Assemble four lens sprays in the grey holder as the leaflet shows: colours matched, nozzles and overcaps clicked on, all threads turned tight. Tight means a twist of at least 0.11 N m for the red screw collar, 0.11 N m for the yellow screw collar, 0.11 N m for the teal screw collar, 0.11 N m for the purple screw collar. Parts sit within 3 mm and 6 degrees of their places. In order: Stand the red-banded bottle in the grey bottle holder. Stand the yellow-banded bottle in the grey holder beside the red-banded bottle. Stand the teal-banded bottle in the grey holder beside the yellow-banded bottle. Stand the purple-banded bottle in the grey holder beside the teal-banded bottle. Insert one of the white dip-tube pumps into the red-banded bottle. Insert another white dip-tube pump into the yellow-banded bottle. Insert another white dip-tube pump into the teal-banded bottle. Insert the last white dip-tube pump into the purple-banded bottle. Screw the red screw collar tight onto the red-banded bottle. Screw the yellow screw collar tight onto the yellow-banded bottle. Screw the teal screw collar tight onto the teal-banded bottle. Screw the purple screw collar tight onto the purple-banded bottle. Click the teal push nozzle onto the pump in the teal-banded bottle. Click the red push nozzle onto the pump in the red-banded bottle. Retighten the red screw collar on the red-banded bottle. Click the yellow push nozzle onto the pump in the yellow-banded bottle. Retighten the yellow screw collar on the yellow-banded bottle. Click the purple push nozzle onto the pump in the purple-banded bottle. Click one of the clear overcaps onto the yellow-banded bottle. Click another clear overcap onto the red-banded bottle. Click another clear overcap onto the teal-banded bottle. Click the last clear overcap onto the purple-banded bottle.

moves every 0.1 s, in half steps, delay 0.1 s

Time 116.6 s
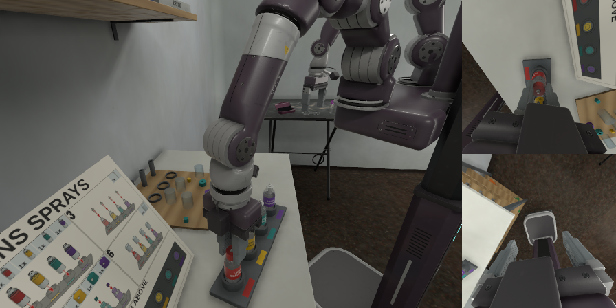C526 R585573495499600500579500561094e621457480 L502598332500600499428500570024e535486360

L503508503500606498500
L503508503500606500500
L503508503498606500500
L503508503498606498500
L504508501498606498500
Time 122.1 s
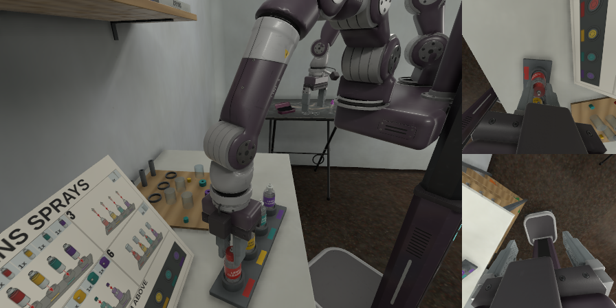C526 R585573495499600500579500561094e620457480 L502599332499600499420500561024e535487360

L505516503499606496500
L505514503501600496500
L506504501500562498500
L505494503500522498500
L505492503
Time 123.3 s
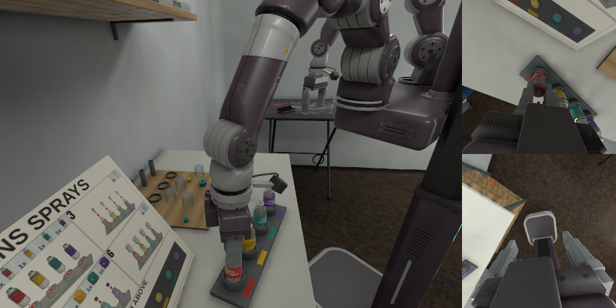C526 R585573495499600500579500561094e621457480 L502598332500600500485500599024e535485361

L504500501
L503500503500502498510
L503500503500502498509
hold
hold
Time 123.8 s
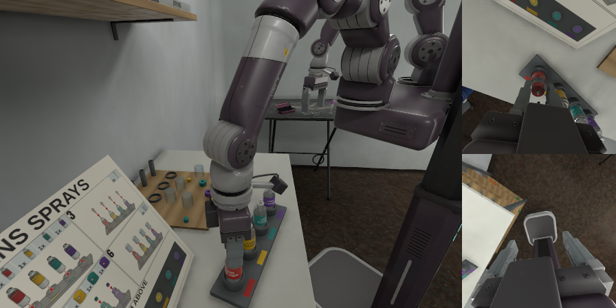C526 R585573495499600500579500561094e621457480 L502598332500600500486500599033e535486360

L500494500
L500472500
L501450506
L498452536500508500500
L491466570500514500500
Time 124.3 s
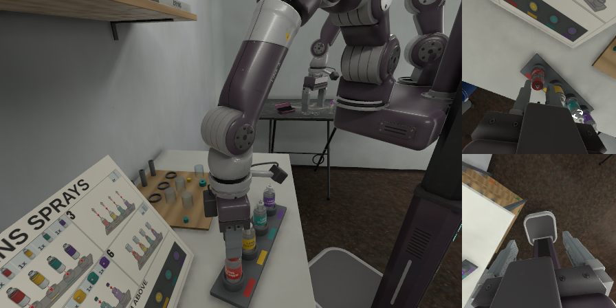C526 R585573495499600500579500561094e621457480 L502591333500600500487500599033e536482362

L487486589500516500500
Re500500500 L487504599500514500500e478482546
L486514601502502500500
L487514599502492500500
L489514600502488500500
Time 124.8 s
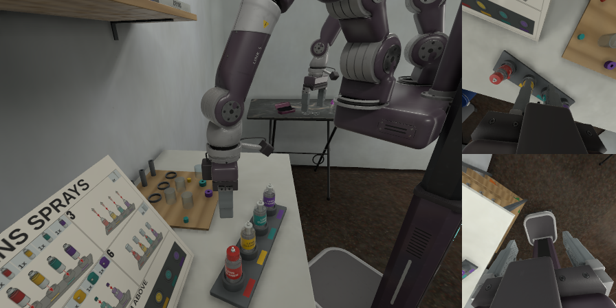C526 R585573495499600500579500561094e621457480 L499591358500600499495501600033e532475375

L489512600502486500505
L487512599502486500500
L486514601502490500500
L486514601502502500500
L488512602502514500500
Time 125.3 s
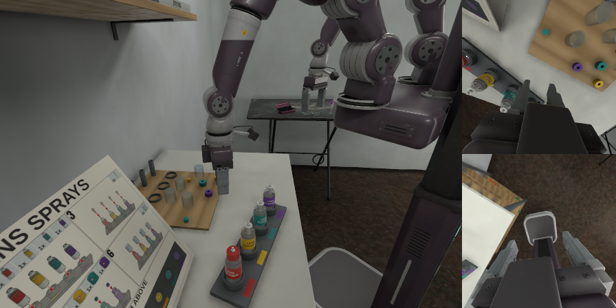C526 R585573495499600500579500561094e621457480 L495595386501600499485501599038e527475391

L486512601502524500500
L486512601502530500500
L488512602502530500500
L489512600502530500500
L490516596502528500500
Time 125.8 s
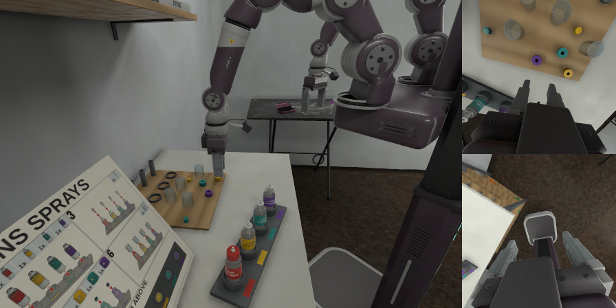C526 R585573495499600500579500561094e621457480 L491598413501600499509501600038e523478409

L492518586502524500500
L495522562502518500500
L496524538503512503500
L498516518
hold
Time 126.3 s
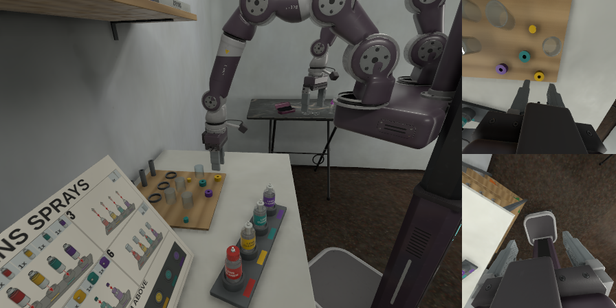C526 R585573495499600500579500561094e621457480 L489604430500600500526500597038e522485422

L502498500500500500500
hold
hold
L502514498
L500528498500498500500
